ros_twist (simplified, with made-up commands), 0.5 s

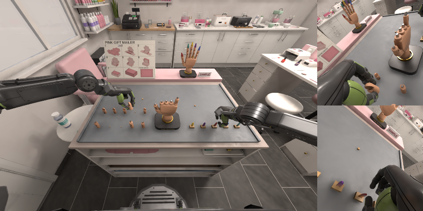R 437 -332 62, -1 0 -100, 99 -11 -1, 9, tips 17 30 106, 18 64 108, 6 43 74, -10 40 66, -21 39 60. L 487 142 147, -11 -18 -98, -81 59 -2, 12, tips 15 -32 124, 23 -59 125, 7 -58 125, -10 -43 56, -22 -42 51. Base. Head -1 46. Camera 103 -2 541, 70 -1 -72, -2 -100 0

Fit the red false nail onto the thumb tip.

right_twist: {linear: {x: 0.000, y: -0.001, z: 0.000}, angular: {x: 0.00, y: 0.00, z: 0.00}}
right_gripper: {position: 0.009}
right_thumb: {thumb_x: 0.000, thumb_y: 0.000, thumb_z: 0.000}
right_index: {index_x: 0.000, index_y: 0.000, index_z: 0.000}
right_middle: {middle_x: 0.000, middle_y: 0.000, middle_z: 0.000}
right_ring: {ring_x: 0.000, ring_y: 0.000, ring_z: 0.000}
right_little: {little_x: 0.000, little_y: 0.000, little_z: 0.000}
left_twist: {linear: {x: 0.000, y: -0.085, z: 0.039}, angular: {x: -0.05, y: 0.12, z: 0.68}}
left_gripper: {position: 0.000}
left_thumb: {thumb_x: 0.000, thumb_y: 0.000, thumb_z: 0.000}
left_index: {index_x: 0.000, index_y: 0.000, index_z: 0.000}
left_middle: {middle_x: 0.000, middle_y: 0.000, middle_z: 0.000}
left_ring: {ring_x: 0.000, ring_y: 0.000, ring_z: 0.000}
left_little: {little_x: 0.000, little_y: 0.000, little_z: 0.000}
cmd_vel: {linear: {x: 0.000, y: 0.000}, angular: {z: 0.000}}
head: {pan: 0.00, tilt: 0.00}
